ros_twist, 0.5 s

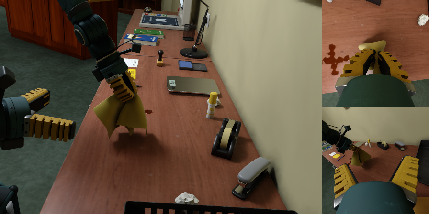R 545 -210 219, 78 62 -13, 61 -79 -8, 87. L 653 45 149, 55 -12 -83, -22 -98 0, 5. Camera 711 -714 497, 4 89 -45, 100 0 8

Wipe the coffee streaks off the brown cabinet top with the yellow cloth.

right_twist: {linear: {x: 0.000, y: 0.000, z: 0.000}, angular: {x: 0.00, y: 0.00, z: 0.00}}
right_gripper: {position: 0.087}
left_twist: {linear: {x: 0.000, y: 0.000, z: 0.000}, angular: {x: 0.00, y: 0.00, z: 0.00}}
left_gripper: {position: 0.006}
